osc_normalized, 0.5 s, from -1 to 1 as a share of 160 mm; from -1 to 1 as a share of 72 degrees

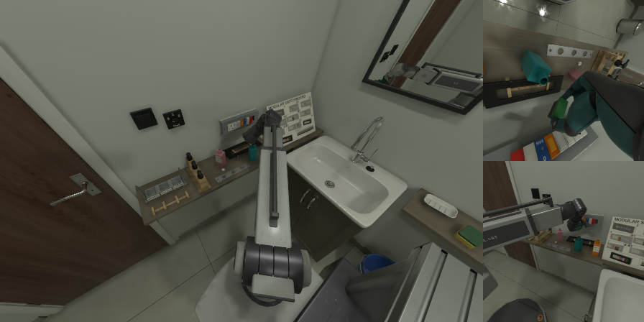R 603 -385 183, 85 -24 -47, -16 73 -66, 20, tips 15 17 122, 15 71 123, 7 32 69, -8 29 64, -17 31 56. Base. Camera 17 120 770, 55 -43 -72, -62 -79 0

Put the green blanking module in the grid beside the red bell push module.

[0.019, -0.224, 0.084, -0.225, -0.136, 0.110, 0.89, 0.000, 0.000, 0.000, 0.000, 0.000, 0.000, 0.000, 0.000, 0.000, 0.000, 0.000, 0.000, 0.000, 0.000, 0.000, 0.000, 0.000, 0.000]
